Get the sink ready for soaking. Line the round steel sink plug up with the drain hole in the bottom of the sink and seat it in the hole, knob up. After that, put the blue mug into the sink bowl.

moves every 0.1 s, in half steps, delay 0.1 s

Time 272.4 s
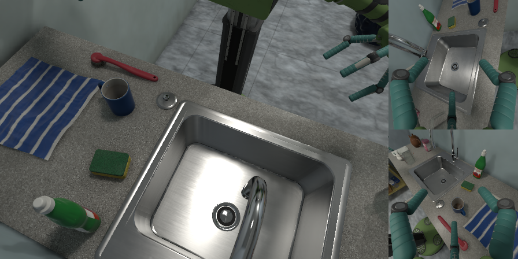C562 R434581378539550422430461440102e410602473 L568593326423560480482509598102e642608378

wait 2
L500504500
L498508498502498500500
L496514496504498500500e496510498
L493520493508496501500e493512493
L491528491510496501500e491518493
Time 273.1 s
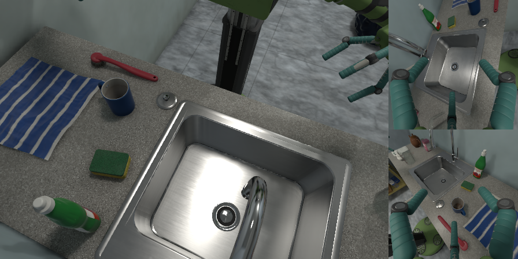C562 R434581378539550422430461440102e410602472 L568595326423561481482508598102e641609378

L487536489512494501500e488524495
L483542491512494501500e486526495
L479546490514494499500e483530491
L473550492516494499500e481532488
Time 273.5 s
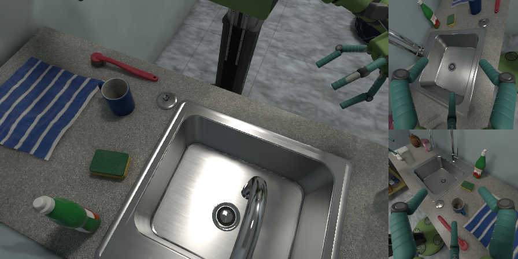C562 R434581378539550422430461440102e410602473 L566601325423561482479502598102e639613377

L467556491516494499500e475534484
L460560493518494499500e473538484
L452562494518496499500e468540479
L444562498518498497500e464540475
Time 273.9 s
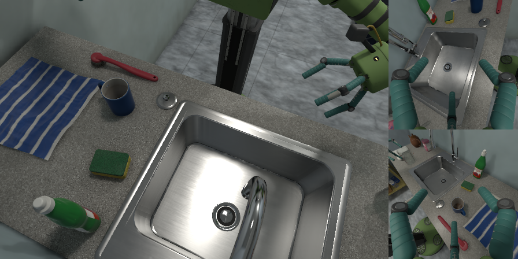C562 R434581378539550422430461440102e410602472 L560610323424563486476492597102e635619374

L434564503518500497500e458540473
L425564508518500495500e454540470
L417562511516502495500e448540468
L410558517514504495500e443538465
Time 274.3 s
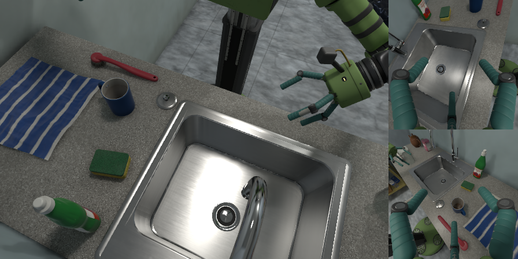C562 R434581378539550422430461440102e410602472 L549620324425566493475482595102e628625369

L404554522513506493500e439536461
L397550530511508493500e435532459
L393544536509510491500e431526454
L390540543505512490500
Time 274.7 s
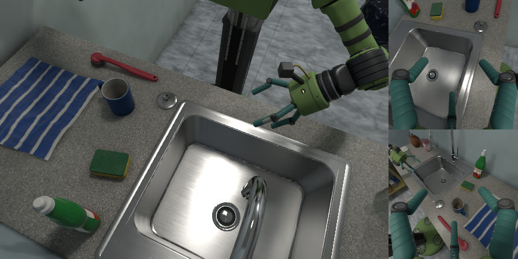C562 R434581378539550422430461440102e410602473 L534629327428569500478476595102e618631362

L392534547501512490500
L393530554497514490500e425510456
L397526558495514490500e423504456
L401524560491516487500e423496454
